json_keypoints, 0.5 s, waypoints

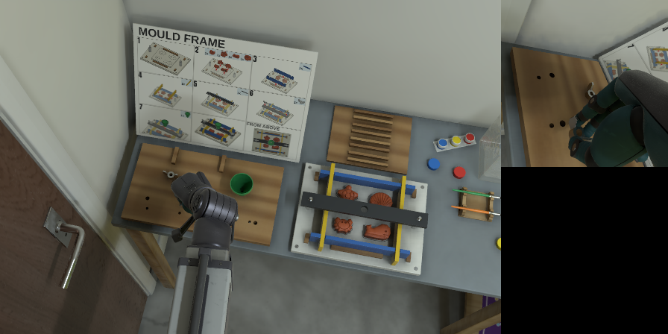R 593 139 50, 0 0 -100, 71 71 0, 8, tips 16 36 121, 24 61 123, 6 57 123, -9 29 71, -16 30 61. Base. Camera 165 -93 1318, 40 8 -92, 18 -98 -1
{"arm": {"points": [592.9, 139.0, 170.1, 583.3, 129.4, 50.0, 603.1, 149.2, 50.1], "thumb": [15.7, 35.9, 121.1], "index": [23.9, 60.6, 122.5], "middle": [5.8, 57.1, 122.9], "ring": [-8.5, 29.5, 71.2], "little": [-16.2, 30.2, 61.0]}, "base": [0.0, 0.0, 0.000]}

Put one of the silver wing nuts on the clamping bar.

{"arm": {"points": [617.8, 36.4, 219.4, 613.3, 27.6, 99.4, 623.0, 45.1, 99.4], "thumb": [16.6, 50.8, 115.2], "index": [21.8, 53.4, 120.5], "middle": [5.7, 49.0, 118.9], "ring": [-8.4, 28.6, 63.9], "little": [-16.6, 31.6, 56.6]}, "base": [-0.1, 0.0, 0.000]}
